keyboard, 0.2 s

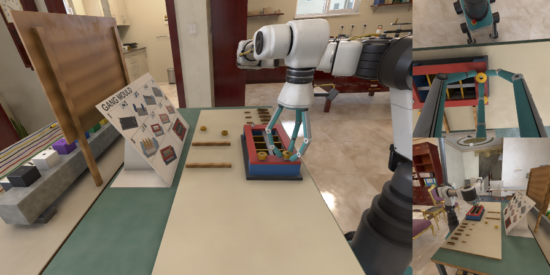R 210 328 487, 0 100 0, -63 0 -78, 24, tips 0 -19 200, 16 9 200, -16 9 200. Base. Camera 417, -3 47 88, 100 6 0

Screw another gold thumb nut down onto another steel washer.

> e22 x18 thumb 0 17 -5 index -19 -11 -8 middle 19 -12 -8
